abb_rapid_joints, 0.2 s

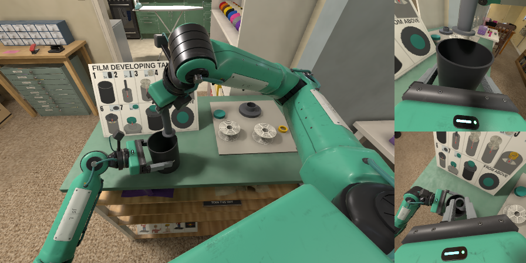R joints 84 39 -59 131 -109 101 63, 502 -111 1093, 54 19 -82, 34 -94 1, 23. L joints 26 15 -35 109 -97 65 -46, 497 -82 905, -4 -97 -26, -100 4 -1, 98. Torso joints 574. Camera 128 -36 1367, 64 -30 -71, -43 -90 0
T_ROB_R: MoveAbsJ [84.1,38.7,-58.5,131.3,-109.2,101.2,63.4], vmax, fine, tool0;
T_ROB_R: g_MoveTo 23.2;
T_ROB_L: MoveAbsJ [26.3,14.7,-34.6,108.6,-96.8,64.5,-46.2], vmax, fine, tool0;
T_ROB_L: g_MoveTo 97.9;
Set_torso [573.7];

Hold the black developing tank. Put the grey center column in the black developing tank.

T_ROB_R: MoveAbsJ [86.2,36.8,-63.7,132.3,-110.2,98.0,66.8], vmax, fine, tool0;
T_ROB_R: g_MoveTo 10.8;
T_ROB_L: g_MoveTo 86.0;
